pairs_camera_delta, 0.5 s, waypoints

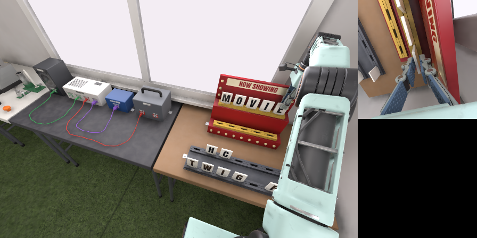R 503 -72 760, 1 68 74, 32 -70 64, 13. Base. Camera 751, 0 -68 -74

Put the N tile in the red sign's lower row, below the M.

position x=+0 y=-11 z=-17 rotation rx=+0.2 ry=+0.0 rz=+0.0 grip=+7 | base forward=+0 left=+0 turn_left=+0.0
